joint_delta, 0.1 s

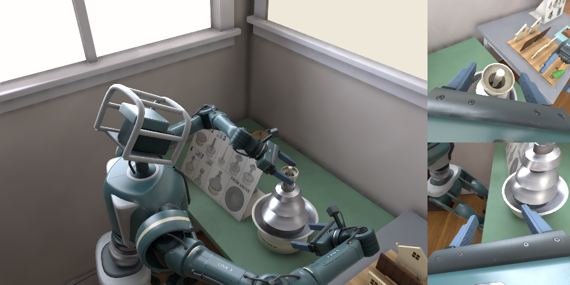R joints 101 57 -101 73 -29 99 -97, 453 -268 245, -35 75 -56, 90 43 1, 85. L joints 94 21 -74 109 -128 72 58, 509 -66 321, 70 -47 -55, -55 -83 1, 84. Torso joints 312. Base. Camera -40 -912 1167, 25 77 -59, 94 -33 -3

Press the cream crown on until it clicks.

R500500500501500500500500 L508515511529514517508500 B500500500
